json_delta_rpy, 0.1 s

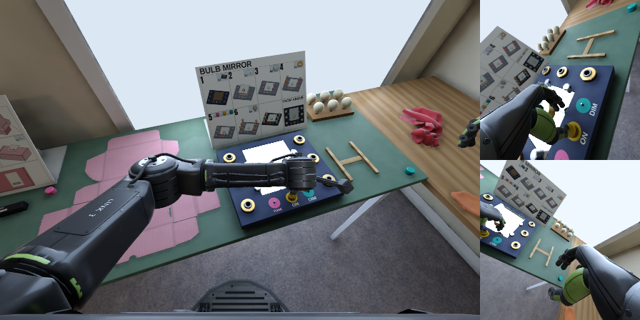R 355 -483 304, -1 1 -100, 98 19 0, 45, tips 15 17 124, 24 77 125, 6 77 125, -10 40 66, -21 39 59. L 428 -174 64, -1 0 -100, -95 32 1, 34, tips 13 -22 124, 24 -72 125, 6 -72 125, -10 -40 65, -22 -39 59. Base. Head 0 52. Camera 94 -2 610, 62 0 -78, 0 -100 0

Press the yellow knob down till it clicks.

{"left": {"thumb": {"thumb_x": 0.9, "thumb_y": 0.0, "thumb_z": 0.0}}}
